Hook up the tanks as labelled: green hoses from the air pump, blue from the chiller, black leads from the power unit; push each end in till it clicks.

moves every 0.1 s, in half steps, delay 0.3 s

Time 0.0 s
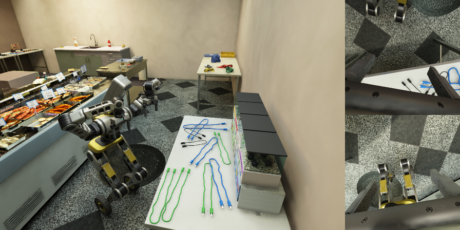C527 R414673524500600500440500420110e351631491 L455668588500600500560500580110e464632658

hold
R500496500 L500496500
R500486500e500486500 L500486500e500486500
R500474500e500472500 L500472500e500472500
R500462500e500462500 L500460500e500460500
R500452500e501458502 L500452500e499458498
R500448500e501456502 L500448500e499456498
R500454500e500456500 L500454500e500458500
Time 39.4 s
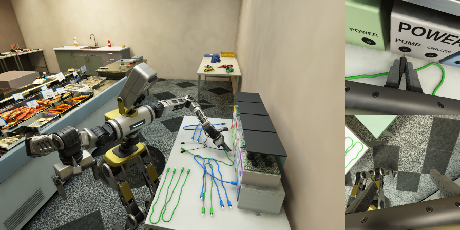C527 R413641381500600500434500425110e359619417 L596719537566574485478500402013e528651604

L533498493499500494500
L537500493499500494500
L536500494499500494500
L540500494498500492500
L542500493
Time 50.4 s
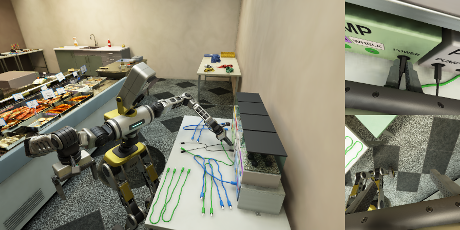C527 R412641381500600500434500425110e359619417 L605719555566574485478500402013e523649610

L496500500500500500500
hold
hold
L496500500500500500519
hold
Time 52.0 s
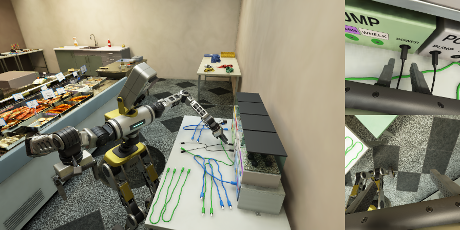C527 R413641381500600500434500425110e359619417 L596714558561577482472500404032e517644616

L474480524512530525500
L476482527513530523500
L478484531515530522500
L479486532516530521500
L485488534517530522500
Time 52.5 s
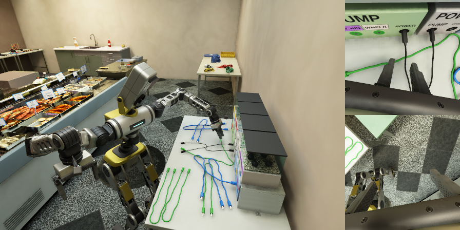C527 R413641381500600500434500425110e359619417 L588707564537590478448500414032e513641619

L487492537519530521500
L490494540520528519500
L492496539521528516500
L496498541522530515500
L499502542522530515500
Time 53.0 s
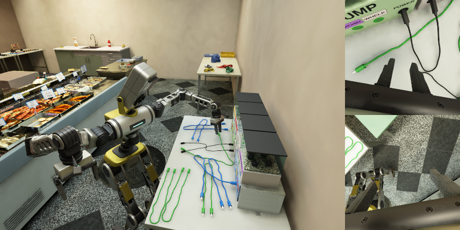C527 R413641381500600500434500425110e359619417 L583704573513598485427500432032e515642618

L503504542524528514500
L506506540525528511500
L511508540525528511500
L513510539526528510500
L515510535526530509500
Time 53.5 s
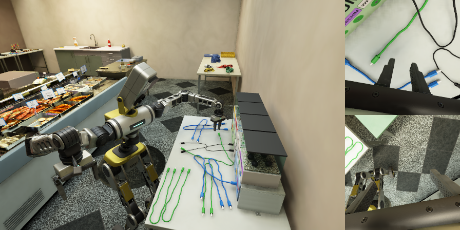C527 R413641381500600500434500425110e359619417 L583704585497600507410500456032e521645613

L518512536526530506500
L520514535526528506500
L522518531527528503500
L526524529526528501500
L528530525523526501500
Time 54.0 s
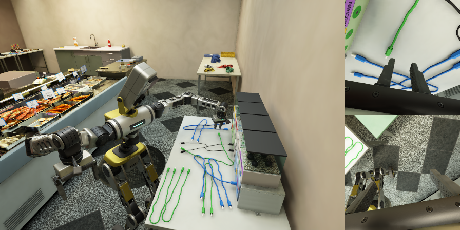C527 R413641381500600500434500425110e359619417 L587707595494595531402500482032e526648608

L521534518516518500500
L513532511
L507518505502502499500
L503506501
hold
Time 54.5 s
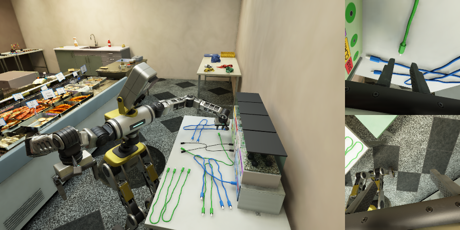C527 R413641381500600500434500425110e359619417 L592713601501587549400500502032e528651605

hold
L499510507500498500497
L500524512
L501542513500498500500
L500552512500496500500
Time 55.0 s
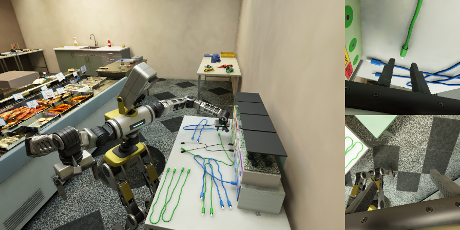C527 R413641381500600500434500425110e359619417 L593715601502587550400500503032e529652604

L499548507
L500534504
L500516500
L500504500
hold
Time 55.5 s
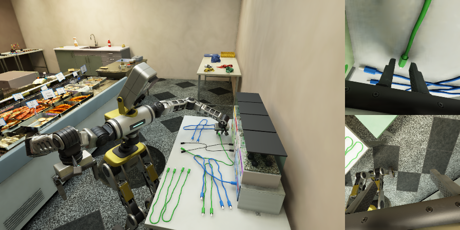C527 R413641381500600500434500425110e359619417 L593726604500587550400500500029e530655602

L500504500500500500471
hold
hold
hold
hold
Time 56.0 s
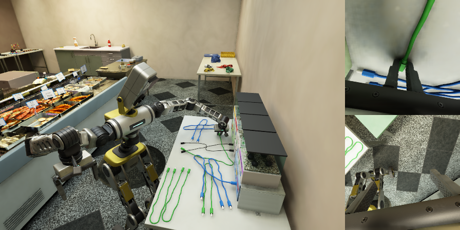C527 R413641381500600500434500425110e359619417 L593727605500586550400500500014e530655601

hold
L502490499500502500500
L501474497500506500500
L497460495500516500500
L495458491500528500500
L496464489500536500500
L496472489498538501500
L495474487498538501500
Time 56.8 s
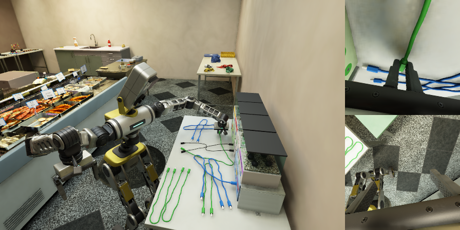C527 R413641381500600500434500425110e359619417 L593721603506586550401500512014e527652606

L494476485500538500500
L494478481500538500500
L495480480500538500500
L494482478500538500500
L493486476500538500500
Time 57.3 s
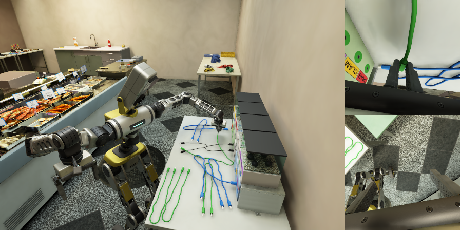C527 R413641381500600500434500425110e359618417 L591714600522587545410500543014e522647612

L494488473500538500500e480492518
L496490472498538501500
L498492471498538501500
L496496472500538500500
L498498471500538500500
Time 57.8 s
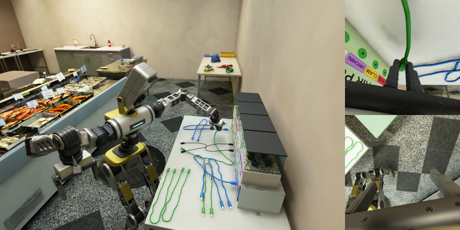C527 R413641381500600500434500425110e359618417 L590710593536586535431500572014e516642617

L499500470500538500500
L501504469500538500500
L503506473500538500500
L506508474500538500500
L509510474500538500500
